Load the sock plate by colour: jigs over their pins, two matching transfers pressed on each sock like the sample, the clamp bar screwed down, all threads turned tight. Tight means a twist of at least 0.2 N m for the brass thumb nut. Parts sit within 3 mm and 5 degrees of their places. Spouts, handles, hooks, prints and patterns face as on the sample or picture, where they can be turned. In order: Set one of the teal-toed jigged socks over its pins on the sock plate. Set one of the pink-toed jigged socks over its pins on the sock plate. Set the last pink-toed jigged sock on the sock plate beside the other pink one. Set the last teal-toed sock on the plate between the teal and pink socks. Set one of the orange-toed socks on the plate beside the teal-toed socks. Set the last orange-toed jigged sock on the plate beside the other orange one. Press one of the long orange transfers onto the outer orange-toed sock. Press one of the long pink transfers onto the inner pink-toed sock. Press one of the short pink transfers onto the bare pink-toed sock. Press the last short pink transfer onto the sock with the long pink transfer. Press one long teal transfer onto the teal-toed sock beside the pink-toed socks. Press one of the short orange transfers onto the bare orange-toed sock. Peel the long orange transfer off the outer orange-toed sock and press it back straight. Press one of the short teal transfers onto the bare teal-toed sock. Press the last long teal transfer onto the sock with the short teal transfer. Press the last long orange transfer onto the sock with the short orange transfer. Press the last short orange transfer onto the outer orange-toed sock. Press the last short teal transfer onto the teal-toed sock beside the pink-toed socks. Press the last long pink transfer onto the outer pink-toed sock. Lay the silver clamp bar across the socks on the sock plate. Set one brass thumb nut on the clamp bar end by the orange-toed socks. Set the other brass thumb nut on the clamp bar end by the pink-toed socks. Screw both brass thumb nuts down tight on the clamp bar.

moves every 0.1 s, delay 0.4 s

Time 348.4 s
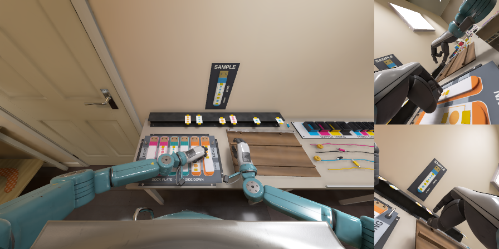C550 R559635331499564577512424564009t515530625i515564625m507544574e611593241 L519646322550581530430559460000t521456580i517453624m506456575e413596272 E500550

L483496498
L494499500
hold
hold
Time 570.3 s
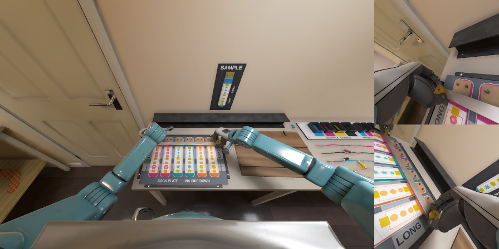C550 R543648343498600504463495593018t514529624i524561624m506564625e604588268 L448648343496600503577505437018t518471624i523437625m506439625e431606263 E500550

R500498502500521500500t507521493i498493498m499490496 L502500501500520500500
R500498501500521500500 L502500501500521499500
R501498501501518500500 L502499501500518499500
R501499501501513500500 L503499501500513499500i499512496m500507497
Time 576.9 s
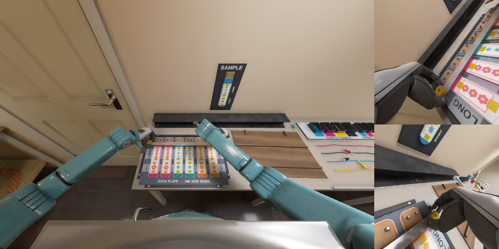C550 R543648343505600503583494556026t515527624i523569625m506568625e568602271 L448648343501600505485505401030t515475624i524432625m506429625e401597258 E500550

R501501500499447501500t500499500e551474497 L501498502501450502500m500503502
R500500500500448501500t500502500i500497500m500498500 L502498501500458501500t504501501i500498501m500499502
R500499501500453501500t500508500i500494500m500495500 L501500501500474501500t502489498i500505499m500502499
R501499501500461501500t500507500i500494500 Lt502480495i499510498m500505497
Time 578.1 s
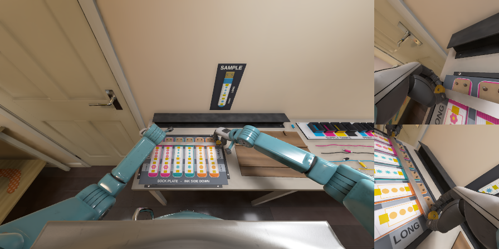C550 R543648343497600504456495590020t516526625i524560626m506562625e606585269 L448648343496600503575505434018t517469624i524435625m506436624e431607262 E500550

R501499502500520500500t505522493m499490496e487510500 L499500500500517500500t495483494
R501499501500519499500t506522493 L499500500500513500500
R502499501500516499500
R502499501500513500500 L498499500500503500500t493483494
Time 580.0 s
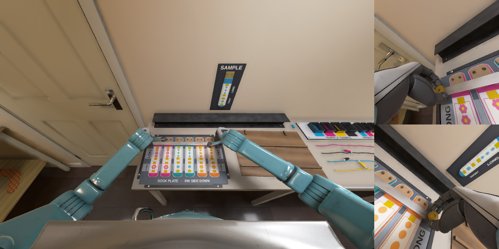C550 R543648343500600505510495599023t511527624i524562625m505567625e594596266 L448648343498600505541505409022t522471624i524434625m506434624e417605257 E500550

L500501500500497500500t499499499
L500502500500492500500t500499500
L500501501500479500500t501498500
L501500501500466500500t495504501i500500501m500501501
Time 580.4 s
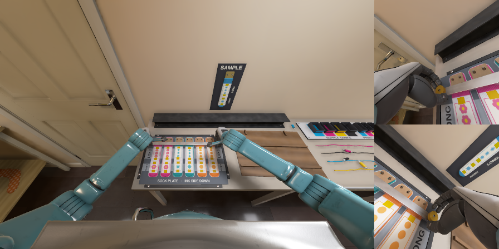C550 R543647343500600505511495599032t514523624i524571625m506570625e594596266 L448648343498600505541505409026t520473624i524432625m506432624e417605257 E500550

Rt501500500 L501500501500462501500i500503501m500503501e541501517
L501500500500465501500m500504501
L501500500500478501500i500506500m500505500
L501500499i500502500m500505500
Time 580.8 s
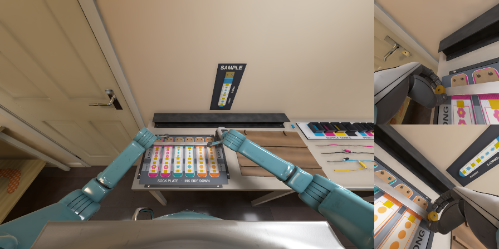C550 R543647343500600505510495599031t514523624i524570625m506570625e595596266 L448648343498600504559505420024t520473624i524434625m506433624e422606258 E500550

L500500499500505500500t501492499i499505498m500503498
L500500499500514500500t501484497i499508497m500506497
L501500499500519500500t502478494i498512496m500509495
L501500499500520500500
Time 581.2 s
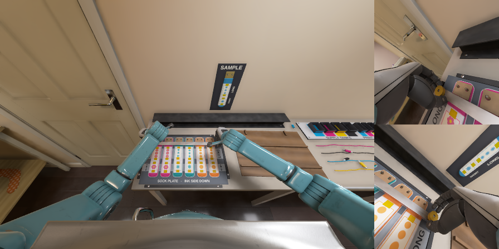C550 R543647343500600505510495599031t515523624i524570625m506570625e594596266 L448648343495600503586506450024t515476624i524437626m506437626e436606264 E500550

L500500500500520500500t501481494i498514496m500510496
L501499500500520500500t499481494e476498494
L501499500500520499500t497481494
L501500500500519499500
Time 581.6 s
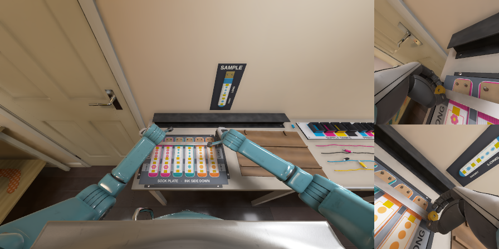C550 R543647343500600505510495599031t515523624i524570625m506570625e595596266 L448648343496600504575506434018t517471624i524438626m506438625e432607262 E500550

L501500500500516500500
L501500499500512500500t494481493
L501500499500507500500
Lt492482493
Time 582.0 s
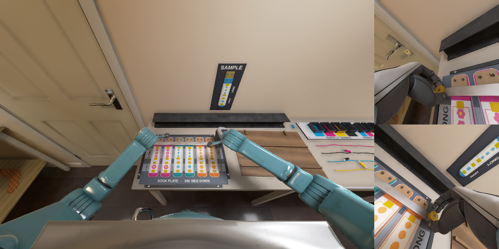C550 R543647343500600505510495599031t515523624i524570625m506570625e595596266 L448648343497600505554505416017t520470624i525439626m506439625e422606259 E500550

hold
hold
L500499499t495490497i499507498m500505498
Lt500499500i500501500m500501500
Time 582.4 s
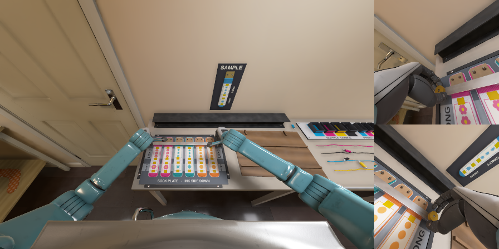C550 R543647343500600505510495599031t515523624i524570625m506570625e595596266 L448648343498600505541506409016t521470623i524439626m506439625e417605257 E500550

L500498499t500501500i500499500m500499500
Lt500501500i500499500m500499500
Lt499502500i500498500m500498500
L500499500t499503500i500498499m500498499
Lt497506500i499492499m500494499
Lt496504500i499494499m500493499
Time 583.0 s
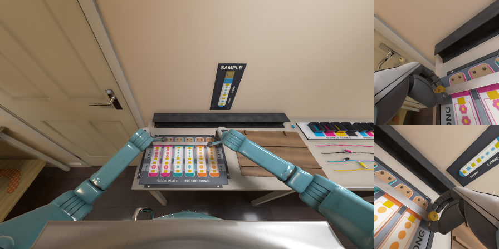C550 R543647343500600505510495599031t515523624i524570625m506570625e595596266 L448648343498600505541506409020t522471624i525437626m506437625e417605257 E500550

Lt496502501i499496500m500495501
R500498500t500499500i500501500m500502500 L500499500t497501501i500498500m500497501
R500496500 L500496500i500499500
R501492500 L499491500t498501500
R501487499i500501500 L499487500500501500500
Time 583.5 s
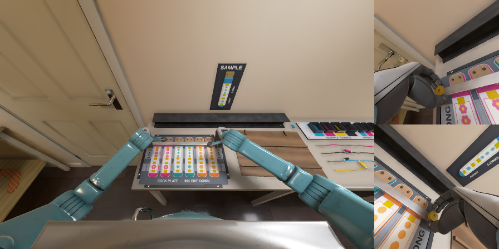C550 R543647343500600505510495599031t515523624i524570625m506570625e595596266 L448647343498600505541506409030t519476624i524430625m506432625e417605257 E500550

R505482496500498500500 L494483496499505500500
R513478490499494500500 L486478490498511500500
R523474482498491500500 L477474483498519499500
R531470475498488499500 L469470476498527499500e439471480
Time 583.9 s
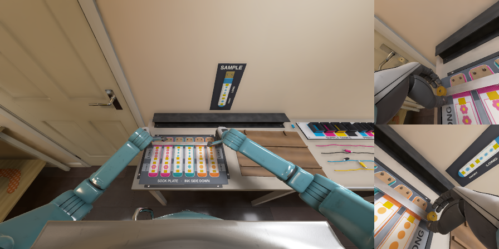C550 R543645343500600505510495599033t515523624i524571625m506571625e595595266 L448645343498600505541506409034t516477625i524429625m506429625e416605258 E500550

R534469474497486499500 L466469473497530500500
R532471475497486500500 L468471475497528500500
R525479481497490500500 L476478482498522499500
R515488489498494500500 L486487489498513499500
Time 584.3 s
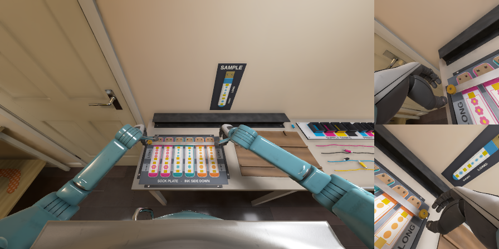C550 R549637339500600504503496600034t515523624i524571625m506572625e603591264 L442637339499600504526504404034t515478624i524429625m506429625e406602255 E500550

R507494495 L494495496
L498499499499501500500
hold
L500500500
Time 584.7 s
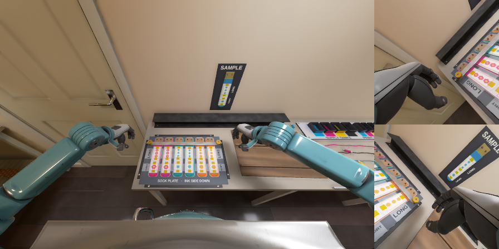C550 R562625328500600501484500599034t515523624i524571625m506572625e622576255 L429624328500600501485501401034t515478624i524429625m506429625e381583246 E500550

hold
hold
hold
hold
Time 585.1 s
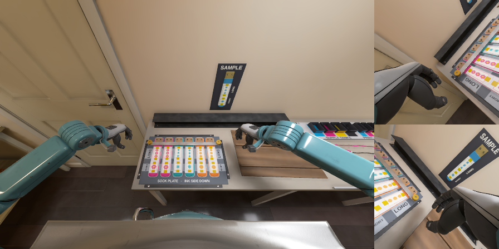C550 R563624327500600500483500598034t515523624i524571625m506572625e622575254 L428624327500600500483500402034t515478624i524429625m506429625e380582245 E500550

hold
hold
hold
hold
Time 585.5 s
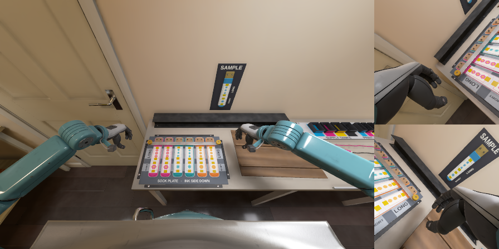C550 R563624327500600500483500599034t515523624i524571625m506572625e622575254 L428624328500600500483500402034t515478624i524429625m506429625e380583246 E500550

hold
hold
hold
hold
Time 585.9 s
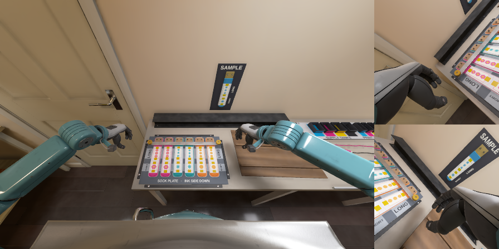C550 R563624327500600500483500599034t515523624i524571625m506572625e622575254 L428624328500600500483500401034t515478624i524429625m506429625e380583246 E500550

done
